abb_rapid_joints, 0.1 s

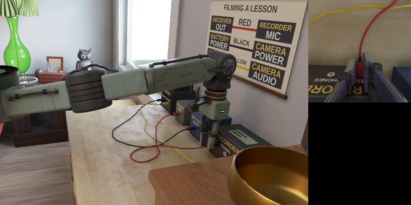R joints 62 108 -93 59 107 -96 7, 774 -334 855, 1 0 -100, 16 99 0, 12. Torso joints 522. Base. Camera 245 -853 1241, 49 80 -35, 86 -51 5
MoveAbsJ [62.2,108.0,-93.3,59.4,107.4,-95.8,6.9], vmax, fine, tool0;
g_MoveTo 11.6;
Set_torso [522.3];
Set_base [0.0,0.0,0.0];

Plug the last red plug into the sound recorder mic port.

MoveAbsJ [63.4,108.0,-92.9,61.3,107.1,-94.5,7.8], vmax, fine, tool0;
g_MoveTo 0.0;
Set_base [0.1,0.0,0.0];
